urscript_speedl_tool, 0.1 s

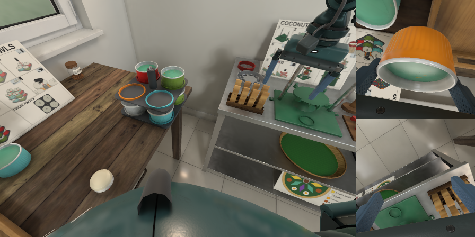R 315 244 348, 0 100 0, -78 0 62, 110. L -650 343 153, -53 80 28, -48 -1 -88, 103. Base. Camera 492, 0 74 67, 100 0 0

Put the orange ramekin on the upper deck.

speedl(in_tool([0.000, 0.000, 0.000, 0.00, 0.00, 0.00]), a=5) # right
rq_move(0) # right
speedl(in_tool([0.081, -0.234, -0.078, 0.30, 0.00, 0.42]), a=5) # left
rq_move(39) # left
set_base([0.000, 0.000, 0.00])
